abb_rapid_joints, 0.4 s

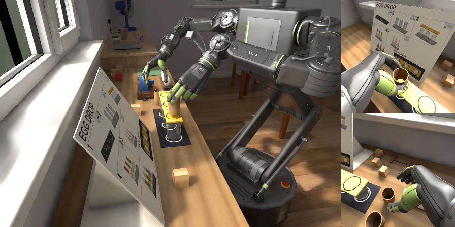R joints 33 81 -46 127 46 -44 89, 453 -270 108, 19 51 -84, 94 -35 0, 70, tips 15 4 125, 21 89 126, 4 90 125, -13 90 121, -28 91 108. L joints 76 31 -77 107 35 -82 118, 565 45 165, 29 -46 -84, -84 -54 0, 37, tips 15 -19 124, 24 -71 126, 6 -71 126, -10 -41 61, -22 -40 55. Torso joints 306. Base. Camera 971 640 482, -48 -74 -46, -84 55 -1
T_ROB_R: MoveAbsJ [32.6,80.7,-45.6,126.6,46.5,-43.8,88.7], vmax, fine, tool0;
T_ROB_R: g_MoveTo 70.3;
T_ROB_R: Set_thumb [14.9,4.1,124.6];
T_ROB_R: Set_index [21.3,89.4,125.6];
T_ROB_R: Set_middle [3.9,89.5,125.2];
T_ROB_R: Set_ring [-12.7,89.9,121.2];
T_ROB_R: Set_little [-27.9,91.3,108.3];
T_ROB_L: MoveAbsJ [75.9,30.7,-76.9,107.3,35.0,-82.3,117.9], vmax, fine, tool0;
T_ROB_L: g_MoveTo 36.7;
T_ROB_L: Set_thumb [15.1,-19.3,124.2];
T_ROB_L: Set_index [23.9,-70.9,125.6];
T_ROB_L: Set_middle [6.4,-71.1,125.5];
T_ROB_L: Set_ring [-9.6,-41.3,60.6];
T_ROB_L: Set_little [-21.6,-40.5,54.8];
Set_torso [305.6];
Set_base [0.0,0.0,0.0];

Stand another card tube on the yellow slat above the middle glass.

T_ROB_R: g_MoveTo 96.0;
T_ROB_R: Set_thumb [14.8,-11.8,123.8];
T_ROB_R: Set_index [23.5,105.6,124.8];
T_ROB_R: Set_middle [6.0,106.5,125.5];
T_ROB_R: Set_ring [-10.5,39.0,70.1];
T_ROB_R: Set_little [-20.2,35.3,75.7];
T_ROB_L: g_MoveTo 21.7;
T_ROB_L: Set_thumb [15.2,-24.5,124.0];
T_ROB_L: Set_index [24.0,-68.7,125.3];
T_ROB_L: Set_middle [6.4,-68.0,124.6];
T_ROB_L: Set_ring [-9.7,-41.4,60.6];
T_ROB_L: Set_little [-21.3,-40.5,54.7];
Set_base [0.1,0.2,0.0];
